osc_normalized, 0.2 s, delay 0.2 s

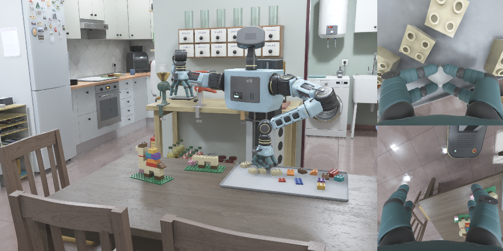R 292 -319 334, 0 0 -100, 0 100 0, 112, tips 19 -66 131, 19 66 131, -19 66 131, -19 -66 131. L 324 258 -4, 0 0 -100, -12 -99 0, 7, tips 19 12 108, 19 -11 108, -19 -11 108, -19 12 109. Camera 1879 1183 609, -72 -66 -21, -67 74 -2

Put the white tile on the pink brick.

[0.000, 0.000, 0.000, 0.000, 0.000, 0.000, -1.00, 0.000, 0.000, 0.000, 0.000, 0.000, 0.000, 0.000, 0.000, 0.000, 0.000, 0.000, 0.000, 0.034, -0.060, 0.094, -0.001, 0.000, 0.088, 1.00, 0.000, -0.009, -0.005, 0.000, 0.007, -0.005, 0.000, 0.007, -0.005, 0.000, -0.010, -0.005]
